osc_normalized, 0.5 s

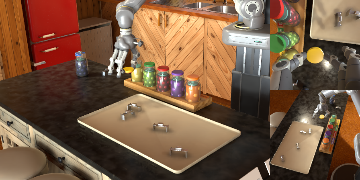R 460 -463 157, 0 0 -100, 99 -13 0, 52, tips 0 -39 176, 30 96 176, 0 37 178, -30 96 176. Base. Camera 1980 683 816, -75 -55 -38, -57 82 -5

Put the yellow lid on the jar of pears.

[-0.660, -0.202, 0.230, 0.001, -0.006, 0.019, 0.50, 0.000, 0.000, 0.000, 0.000, -0.006, 0.005, 0.000, -0.002, -0.006, 0.000, 0.000, 0.000, 0.000, 0.000, 0.000]
